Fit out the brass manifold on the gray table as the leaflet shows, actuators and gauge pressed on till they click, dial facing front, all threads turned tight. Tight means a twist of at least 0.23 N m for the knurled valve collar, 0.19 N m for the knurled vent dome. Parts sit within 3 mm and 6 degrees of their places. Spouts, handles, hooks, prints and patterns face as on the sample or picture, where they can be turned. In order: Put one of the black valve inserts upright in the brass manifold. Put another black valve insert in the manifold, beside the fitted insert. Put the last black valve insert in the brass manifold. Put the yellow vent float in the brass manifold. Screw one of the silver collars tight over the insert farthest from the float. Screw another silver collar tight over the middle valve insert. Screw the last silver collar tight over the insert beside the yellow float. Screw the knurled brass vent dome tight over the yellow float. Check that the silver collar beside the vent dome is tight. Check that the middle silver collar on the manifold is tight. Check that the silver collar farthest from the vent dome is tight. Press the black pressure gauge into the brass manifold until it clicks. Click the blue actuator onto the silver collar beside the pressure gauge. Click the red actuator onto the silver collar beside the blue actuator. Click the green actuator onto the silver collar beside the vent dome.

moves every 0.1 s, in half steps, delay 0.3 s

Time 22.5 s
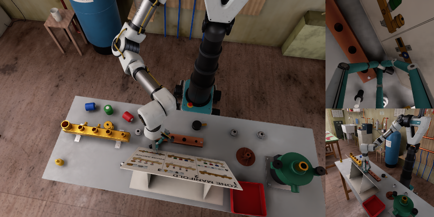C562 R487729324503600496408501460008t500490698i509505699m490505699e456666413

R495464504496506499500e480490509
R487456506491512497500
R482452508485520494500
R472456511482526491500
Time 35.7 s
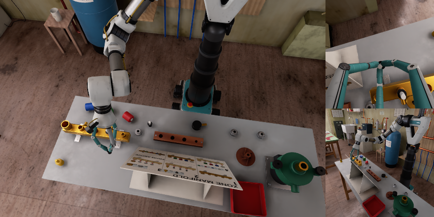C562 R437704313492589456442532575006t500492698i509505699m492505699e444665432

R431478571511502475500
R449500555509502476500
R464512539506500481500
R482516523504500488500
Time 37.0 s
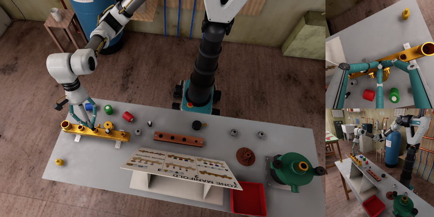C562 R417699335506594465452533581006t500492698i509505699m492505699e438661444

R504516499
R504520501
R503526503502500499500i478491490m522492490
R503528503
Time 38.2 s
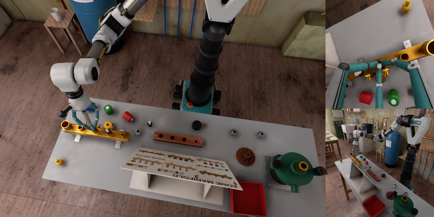C562 R417708335505596472451527583005t500491698i510503698m493503696e439662440

hold
R503536497
R503538497
R503540497
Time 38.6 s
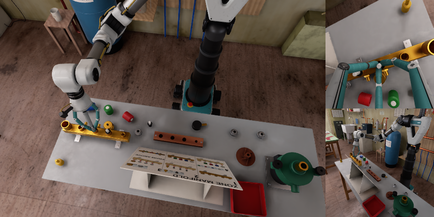C562 R417709335504596471451527583006t500490698i510502697m493501696e439662441

R505544496
hold
hold
R505530496t500512496i485495496m513496497
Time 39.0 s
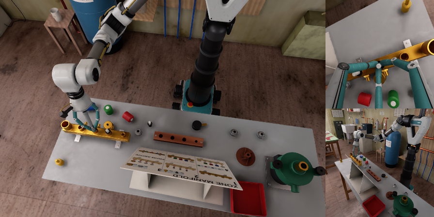C562 R417709335504596471451527583006t500489698i510501697m493500696e439662441

R504516499t500504499i495498499m505499499
R502502499t500499500i500501500m499500500
R502490499t500499500i501501500m499501500
R502488499t500499500m498502501
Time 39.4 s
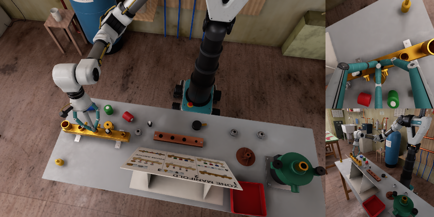C562 R417709335504596471451527583006t500489699i510500696m493500695e439662441

R504488501500502500500t500498499i502502500
R505486503m499501500
R506480504
R507470508499498503500
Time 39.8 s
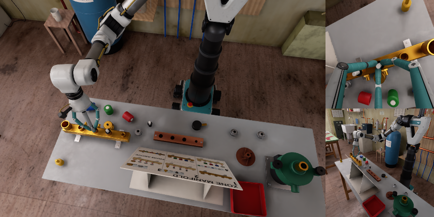C562 R417709335506596473452527583011t500487699i512501697m490501696e438662440

R511464513498496507500t500499501i501502501m499502501
R520460523496492514500t500498501i501504502m497504502
R532462532494488521500t500497501i503505502m495506503
R546470537492482528500t500497501i502504502
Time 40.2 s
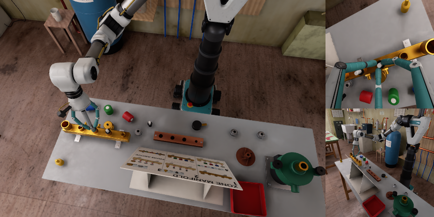C562 R417706335505596472452527584014t500485698i513503697m489502696e438661441

R556482543494476532500i502503501m497503502
R566494546494472534500m498502501e498500570
R573504548497470535500e498498570
R580512550499468534500e500496563
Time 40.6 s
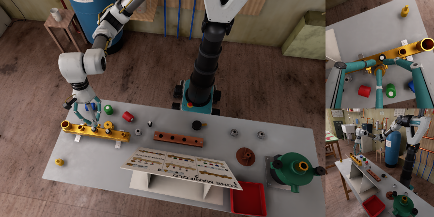C562 R421700340496595469444523579022t500482699i516507699m485508699e437661447

R583516546502466531500e501496554
R586518543504462526500e500494544
R590520538506460523500e499494534
R597522531506458517500e497494522
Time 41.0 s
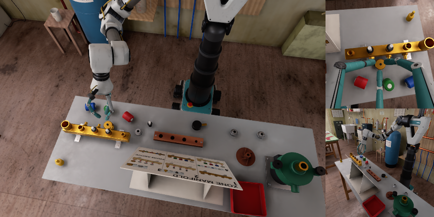C562 R432700347482592465427512567025t500481700i517509699m483509700e437662459

R600524524506458513500e499496511
R601524513509456508500
R602524502509454508500
R600526490508454506500
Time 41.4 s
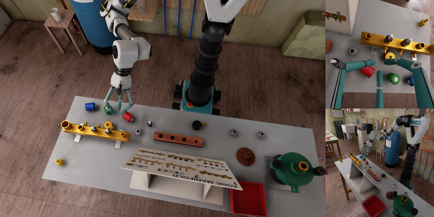C562 R446704354477590462413498548025t500481700i517509699m483509700e437661465

R595528481506454506500
R583532477504460505500
R568534477502468506500e512514473
R549532482500478506500
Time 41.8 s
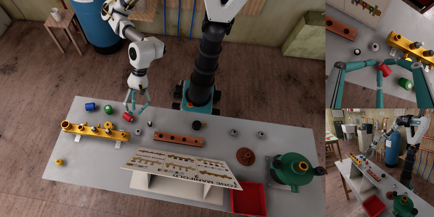C562 R464708355482591461403491523025t500481700i517509699m483509700e439663462

R532528487499486504500
R516518492501492502500
hold
hold
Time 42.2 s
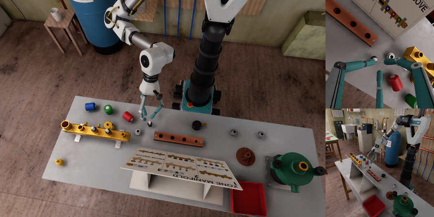C562 R477715350487591460401486501025t500481700i517509699m483509700e442667456

hold
hold
R503506501
R501514497
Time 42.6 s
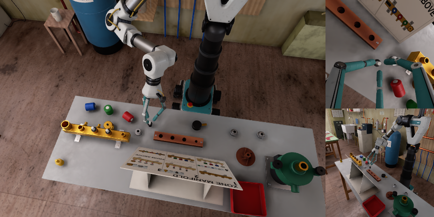C562 R479717349488591460401486499025t500481700i517509699m483509700e443668455

R501526496
R500532494t500503500i498499500m503499500
R501528496t500506500i496498500m505498500
R501520497i496498500
Rt500506500i496498500m505497500
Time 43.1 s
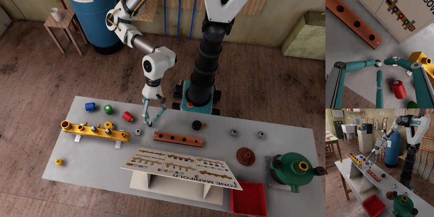C562 R479719349488591460401486499025t500481700i517509699m483509700e443668456

Rt500504500i496498500m504497500
Rt500503500i496498500m504498500
Rt500506497i493496497m506496497
R502498499500502500500t500511495i486492494m513492494
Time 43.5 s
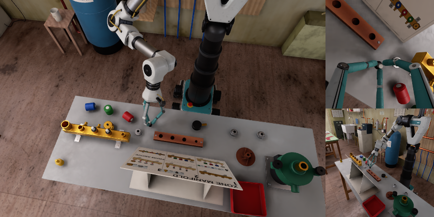C562 R478724348488591460401486499014t500487700i512507699m488507700e445669456

Rt500514494i483490492m517490492
Rt500514495i483490492m518490492
Rt500514495i482489492
Rm518489491
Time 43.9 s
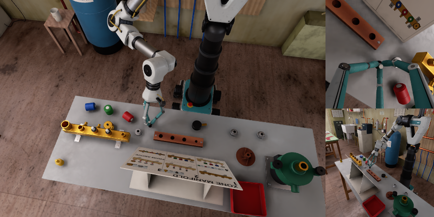C562 R478724348488591460401486499007t500491699i509506699m491505699e445669456

R503496503
R503490503
R501482504
R494470506
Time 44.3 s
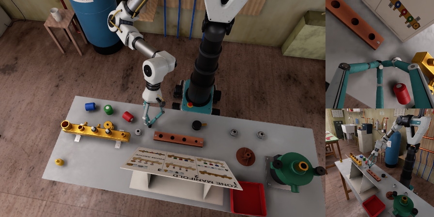C562 R478724348488591460401486500006t500492698i509506698m492505699e445670456

R485460511500504500500i482488492
R464450518500508500500e465466516
R444446527501512502500e456454525
R417444529499516504500e449442536
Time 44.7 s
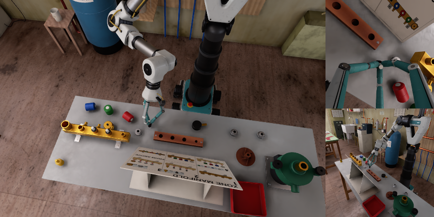C562 R478721348488591460401486500006t500492698i509506698m492505698e444669456

R401448531499520504500e447434545
R385450523499522504500
R380452514499524504500
R376454501499524504500
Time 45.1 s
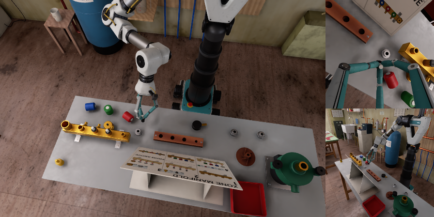C562 R469713352485591461401486506006t500492698i509505698m492505698e438663459

R375454491499524504500e465446516
R375454478499524503500e470452499
R376454467499522498500
R378456456503522495500
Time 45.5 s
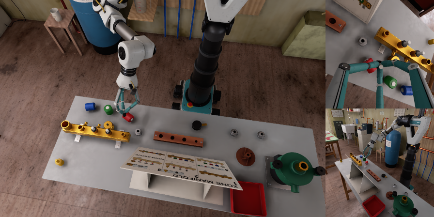C562 R447705355477590463403484519006t500492698i509505698m492505698e430652465

R380462449508522491500
R389472444509522489500
R399486443511520488500
R420502450510516491500
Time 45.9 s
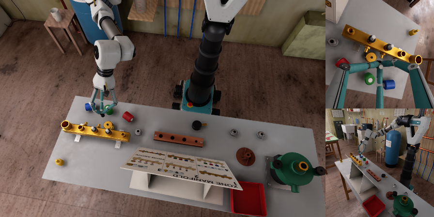C562 R425698350473591467407485532006t500492698i509505698m492505698e426645463

R441514461508512493500
R466520473505508496500
R483518487504504499500
R495512497502502499500
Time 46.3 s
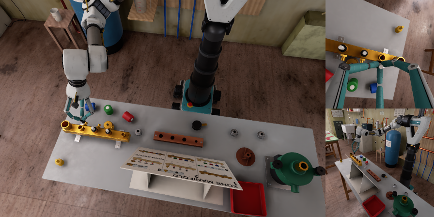C562 R406695341477594476410489543006t500492698i509505698m492505698e426645448

R501504502
hold
hold
R504500501502500499500
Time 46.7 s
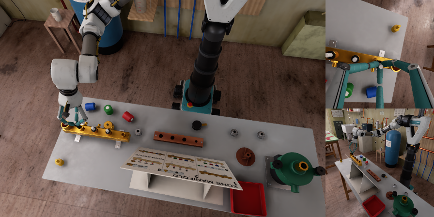C562 R401699337478595480412489546006t500492698i509505698m492505698e427646442

R504504499503500497500
R504510499505500496500
R502514499
R503518501
R503520501
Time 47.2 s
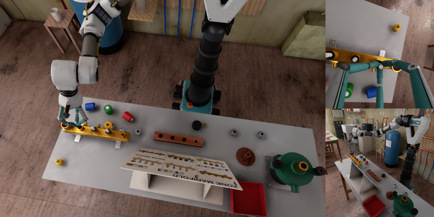C562 R401700337479596481412490546006t500492698i509505698m492505698e428647441

R503524501
R503532501
R503538501
R503544503
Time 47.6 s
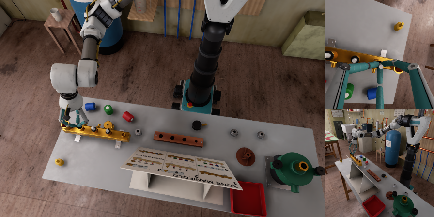C562 R401703337480596482412490546006t500492698i509505698m492505698e428648440

R501550504e504508501
R501554504503500497500
R499552504
R499552503
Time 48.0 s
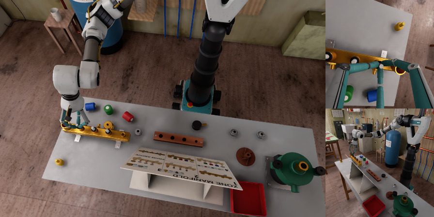C562 R401705337479596481412490546005t500492698i510505699m494505697e429649440

hold
hold
hold
R501524502t500506498i490495496m508494497
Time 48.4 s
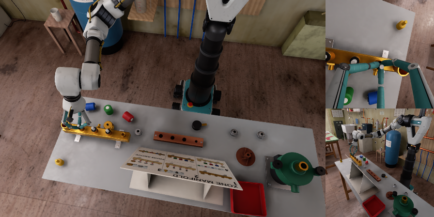C562 R402709337480596481412491546005t500493697i510505699m494507696e429649441

R501514502t500499500i500500501m500500501
R503504501i501500500m499500500
R503494501t500498501i501501500m498500501
Rt500498500i501501499m498501500
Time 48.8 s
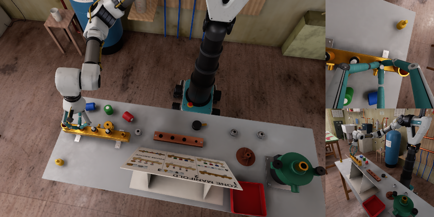C562 R402709337480596481412491546006t500493697i511505699m494507696e429649441

R502492499t500498500i501501500m497501501
R504488501t500498500m497501501
R504480501m497501501
R500466500497500503500m499501500
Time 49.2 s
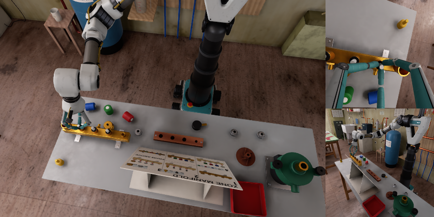C562 R401709337481597482412491546010t500490697i513506699m493508696e429649440

R494456496494498506500t500497501i501501500m498500501
R485446492487496513500t500495501i502502500m497500501
R477444489483492518500t500493502i503503500m494501502
R465450478480490521500t500494501i503503500
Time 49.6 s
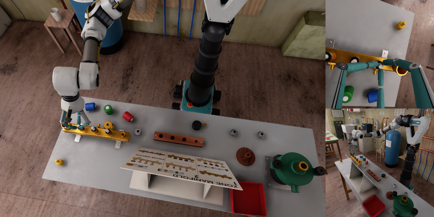C562 R401705337480596482412490546014t500489697i513507699m490509697e429648440

R456460464478486524500t500496501m496501501
R453482446480486523500
R452502432486484521500
R453526416493484517500e518514439
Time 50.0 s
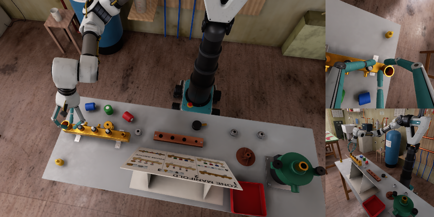C562 R396696333471591471411486543025t500481699i517510699m484510699e427646444

R455544408497484511500
R460564412501484508500
R464576423502486506500
R472576442504488505500
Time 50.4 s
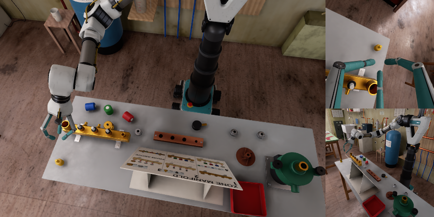C562 R386697320464585462409478535027t500480699i517510699m483510699e428647439

R480566458503492503500
R489548474501494504500
R496530489
hold
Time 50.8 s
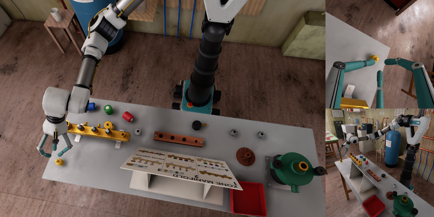C562 R380710307465585460407475527027t500480699i517510699m483510699e434650424

R503502501
hold
hold
hold
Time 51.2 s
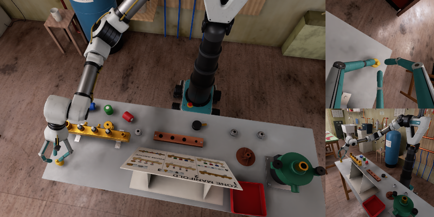C562 R378716304465585460407474525027t500480699i517510699m483510699e438651419

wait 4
R503494503
hold
hold
hold
R503504501
R500512500
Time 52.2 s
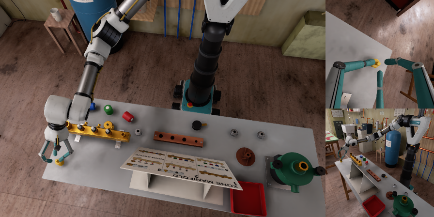C562 R379716304465585460407474525027t500480699i517510699m483510699e438651419

R499524496
R496530495502500499500t500502500i498499500m501499500
R496528495t500508500i493496500m506496500
R499518498t500501500i499499500m501499500
R502508499t500506498i492495497m508495497
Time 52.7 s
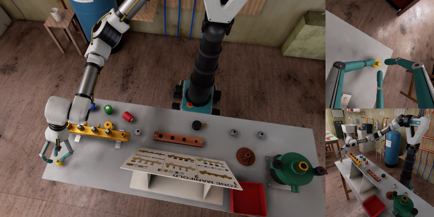C562 R378719303465585460407474525027t500480699i517510699m483510699e439652417

R503500501498502501500t500503500i498498500m502499500
Rt500503501m502499501
Rt500502501i499500502m501500502
Rt500497501i497499501m503498501
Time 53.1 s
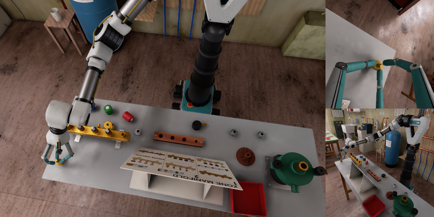C562 R377723303465585461407474525018t500484699i513508699m487507699e441652415

Rt500506498i493496498m507496498
Rt500512496i486492494m514492494
Rt500518493i480489490m519489490
hold
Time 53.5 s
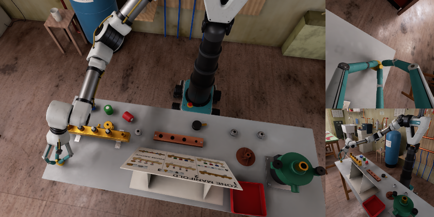C562 R377723302465585460407474526012t500488700i510506700m490506700e441653415

R501496504i482489491m517488491
R501490504i483489492
R501480504t500514495
R505464509
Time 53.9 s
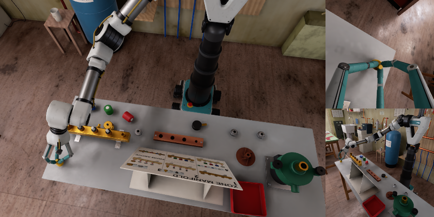C562 R377723302465585460407474526006t500490698i507505698m492506699e441653415

R506448517499502498500e479484520
R511432532499504498500e470484542
R513418553497506499500e459482562
R518412574498508501500e454482583
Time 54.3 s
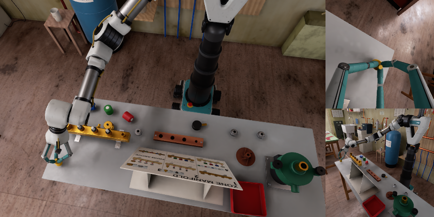C562 R377720303465585461407474526006t500490698i507505698m492506698e440652416

R520410592499510498500e452474596
R523414602503512495500e452464592
R522418606508512491500
R521436601515510487500m517486491
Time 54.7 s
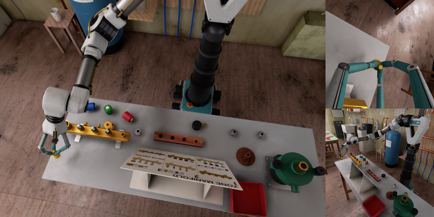C562 R379708310464585461408475530006t500490698i507505698m492506698e433650427

R519454591518510484500
R515482571520508483500
R511500553516508486500
R507510534511504490500
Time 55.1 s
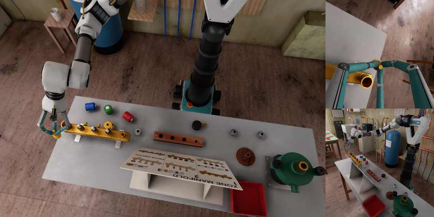C562 R382694328465587466409477535006t500490698i507505698m492506698e425643443

R506514517
hold
R503504503
hold
